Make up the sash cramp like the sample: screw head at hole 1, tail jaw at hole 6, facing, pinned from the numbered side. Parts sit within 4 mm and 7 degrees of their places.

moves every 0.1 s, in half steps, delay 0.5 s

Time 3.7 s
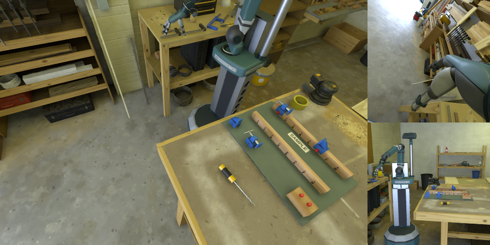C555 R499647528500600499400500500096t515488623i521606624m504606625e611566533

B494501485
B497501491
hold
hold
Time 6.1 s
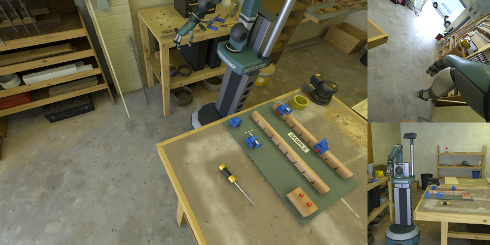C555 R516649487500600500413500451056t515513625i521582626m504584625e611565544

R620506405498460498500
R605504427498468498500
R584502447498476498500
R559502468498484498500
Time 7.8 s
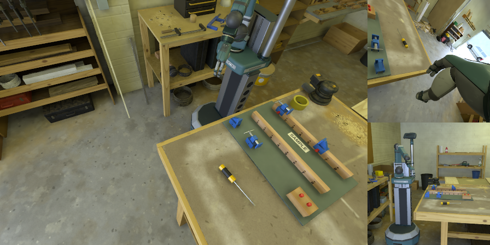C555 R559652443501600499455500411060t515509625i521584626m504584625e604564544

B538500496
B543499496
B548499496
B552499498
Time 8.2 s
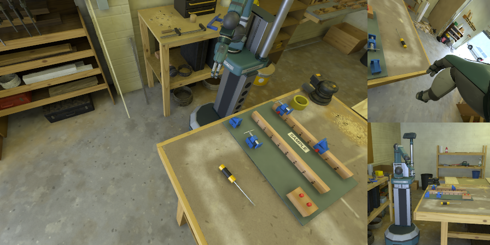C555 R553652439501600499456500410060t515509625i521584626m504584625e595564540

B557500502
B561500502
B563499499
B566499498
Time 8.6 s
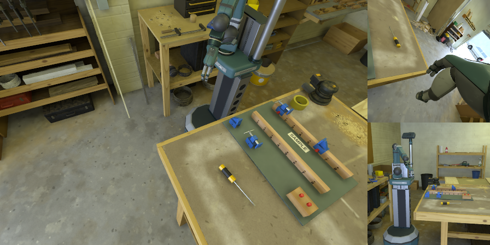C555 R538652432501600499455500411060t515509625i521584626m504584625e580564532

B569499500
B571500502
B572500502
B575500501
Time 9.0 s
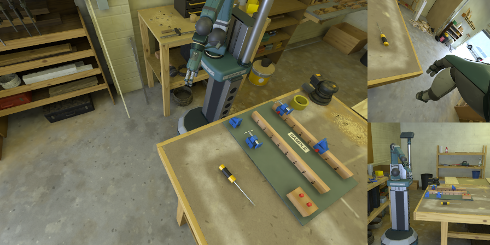C555 R516652421501600499455500410060t515509625i521584626m504584625e557564521

B577500502
B577500501
B576500501
B577500503
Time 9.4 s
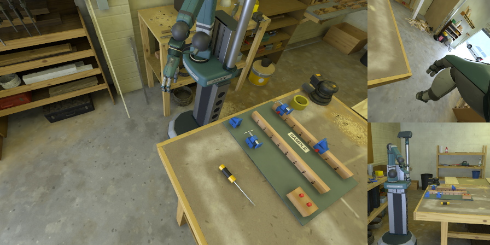C555 R489652408501600499455500411060t515509625i521584626m504584625e530564508

B575500499
B574499499
B572500500
B570500501
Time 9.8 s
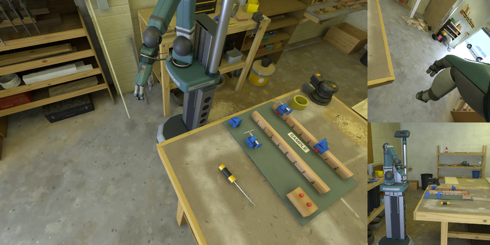C555 R460652394501600500455500411060t515509625i521584626m504584625e501564493

B568500501
B565500499
B562500500
B559500501
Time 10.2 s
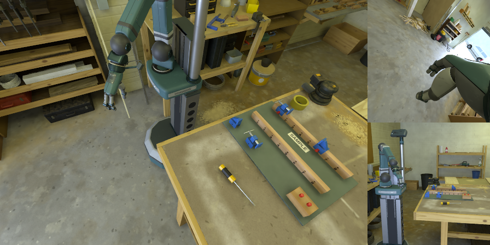C555 R432652380501600500455500411060t515509625i521584626m504584625e473564479

B555500501
B551500500
B546500500
B542500500
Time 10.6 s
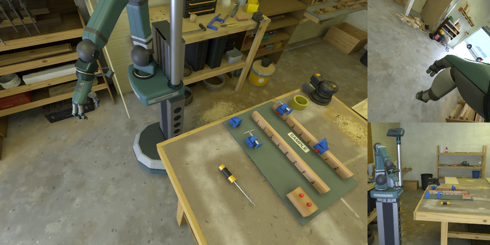C555 R409652368501600500456500410060t515509625i521584626m504584625e454564470

B537500500
B532500500
B526500500
B521500500
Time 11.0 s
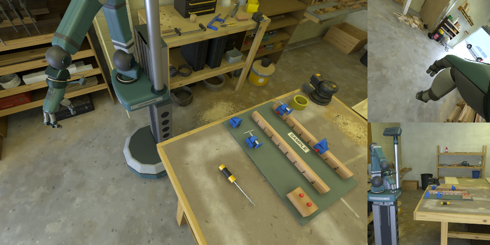C555 R386652357501600500456500410060t515509625i521584626m504584625e428564457

B515500500
B509500501
B504500501
B504500506
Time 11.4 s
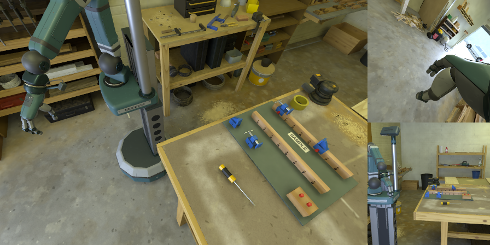C555 R373652350501600500456500410060t515509625i521584626m504584625e416564451

B507500514
B513500526
B519500536
R500500500 B524501545
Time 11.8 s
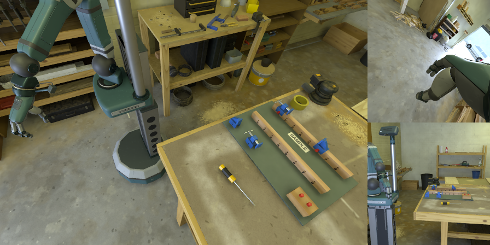C555 R368652347501600500456500410060t515509625i521584626m504584625e412564449

B528501554
R502500498500498500500 B532501561
B536502568
B539502575
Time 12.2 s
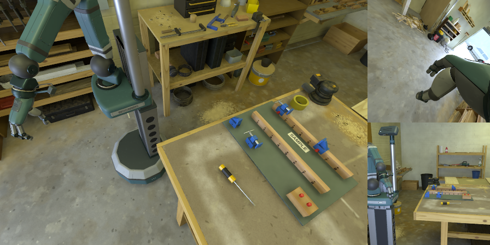C555 R369652344501600499459500409060t515509625i521584626m504584625e409564447

B541503578
B543503581
B543503583
B543503582
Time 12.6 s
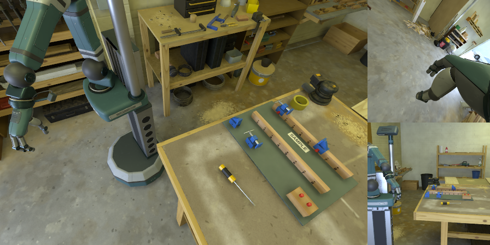C555 R377651330501600500476500403060t515509625i521584626m504584625e397564436

B543503582
B542503579
B540503575
B537503569
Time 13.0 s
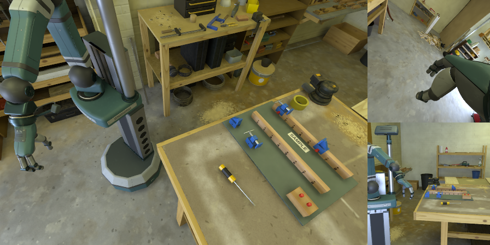C555 R392651313501600500499500400060t515509625i521584626m504584625e386564421

B533502562
R500500502500500500500 B529502554
B525502546
B520501537
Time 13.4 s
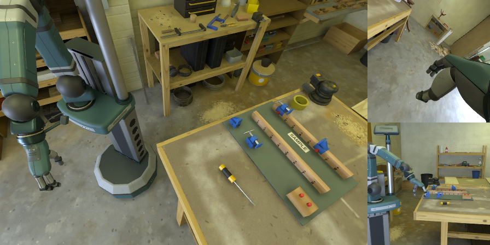C555 R410652299501600500523500403060t515509625i521584626m504584625e379564403

B515501526
R498498500 B509501517
hold
hold
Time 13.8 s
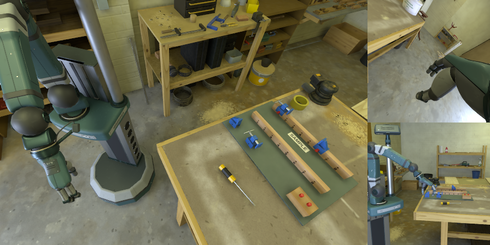C555 R425652293501600500540500408060t515509625i521584626m504584625e376564390

hold
B500500502
B501500507
B501500515
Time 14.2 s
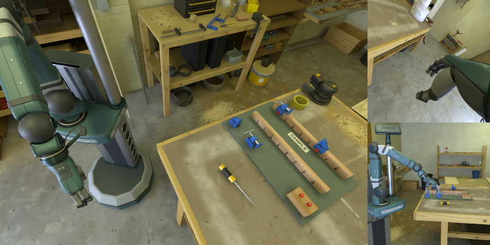C555 R431652290501600500546500411060t515509625i521584626m504584625e376564386

B500500523
B499500531
B500500538
B500500545
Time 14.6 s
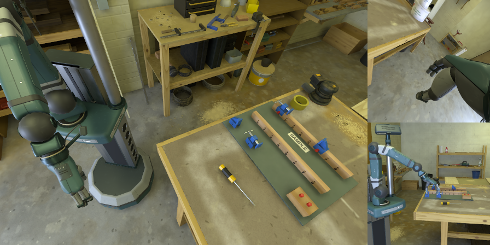C555 R432651290501600500547500411060t515509625i521584626m504584625e376564386

R502500500 B500500551
B500500557
B500500563
B500500568
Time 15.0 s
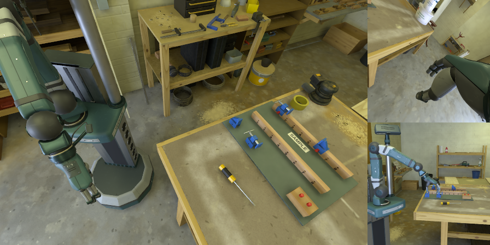C555 R438651293501600500552500414060t515509625i521584626m504584625e377564385

B500500573
B500500576
B500500579
B500500582
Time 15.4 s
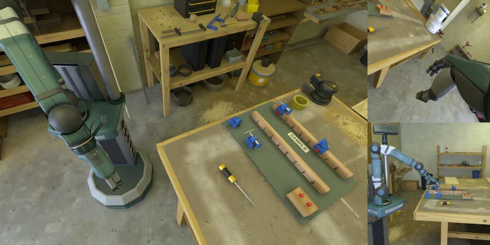C555 R454651305501600500565500424060t515509625i521584626m504584625e379564384

B499500585
R500500502 B499500586
B500500587
B500500587
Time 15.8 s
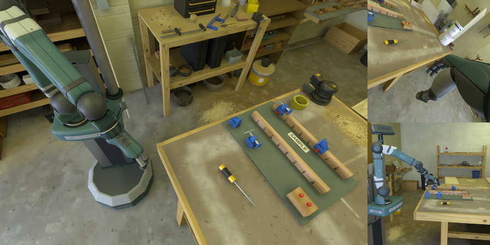C555 R472651322500600501580500440060t515509625i521584626m504584625e381564384

B500500585
B500500583
B500500581
B499500578
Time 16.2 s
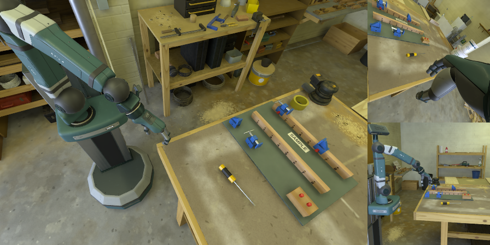C555 R487651347500600501593500462060t515509625i521584626m504584625e384564384

B500500575
B500500571
B500500566
R500500498 B499500561
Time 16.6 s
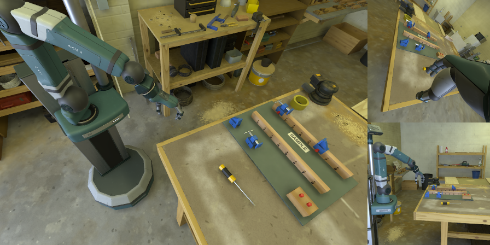C555 R495651372500600501599500483060t515509625i521584626m504584625e386564385

B500500554
B500500548
B500500541
B500500534
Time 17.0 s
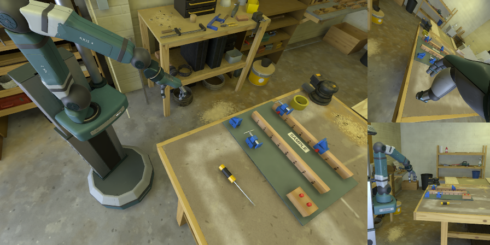C555 R497651400500600501600500508060t515509625i521584626m504584625e388564386

R500500500 B500500527
B500500519
B500500511
R500500498 B501500504
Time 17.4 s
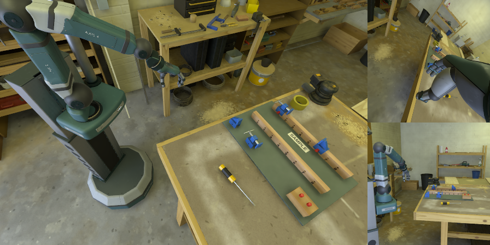C555 R495651418500600501597500523060t515509625i521584626m504584625e389564387

B507500500
B518500499
B531500499
B542500498
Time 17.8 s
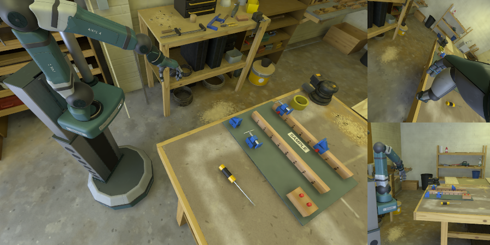C555 R493652426500600501595500530060t515509625i521584626m504584625e390564388

B551500498
B558500498
B564500499
B567500499
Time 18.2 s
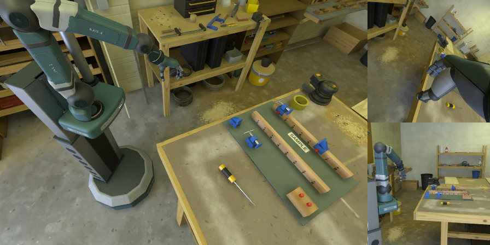C555 R495651425500600501595500531060t515509625i521584626m504584625e393564387

B568500499
B566500499
B563500499
B557500499
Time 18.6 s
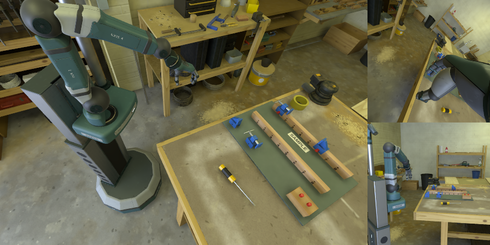C555 R518651417500600501595500530060t515509625i521584626m504584625e419564378

B549500499
B539500500
B528500500
B516500500
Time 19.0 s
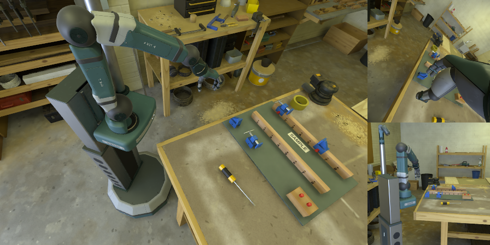C555 R545652407500600501595500530060t515509625i521584626m504584625e445564368

hold
hold
hold
hold
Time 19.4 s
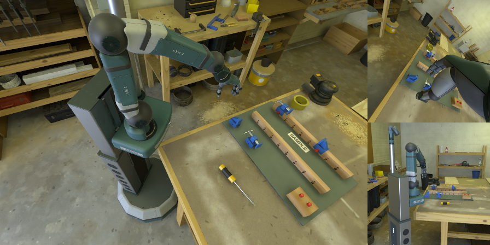C555 R564652400500600501595500530060t515509625i521584626m504584625e461564362

hold
hold
hold
hold
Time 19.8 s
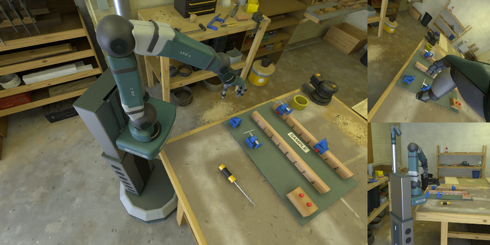C555 R566651399500600501595500530060t515509625i521584626m504584625e462564362

hold
R522512496498498498500t500508500i500496500m500495500
R545526490495498497500t500509500
R572546484491498497500t500504500i500495500m500495500
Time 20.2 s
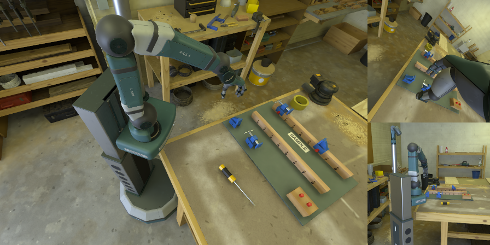C555 R566652399500600501595500530060t515509625i521584626m504584625e462564362

R589560477489496496500t500503500i500495500m500495500
R596574467489496494500t500500499i500499500m500499500
R593582462489496494500t500507498i500496499m500498499
R588588457489496494500t500500499i500499500m500499500
